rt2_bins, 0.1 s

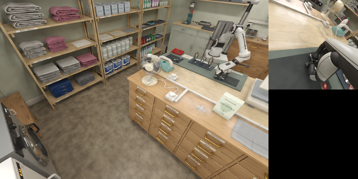R 766 19 875, 0 1 -100, 42 -91 0, 13, tips 25 42 154, 24 92 156, 9 62 106, -14 57 94, -30 56 84. Base. Camera 2167 -426 1662, -69 -29 -66, -40 91 2

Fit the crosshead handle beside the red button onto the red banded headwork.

0 128 128 128 128 128 128 237 128 128 128 129 127 128 128 128 128 128 128 128 128 128 128 128 128 128
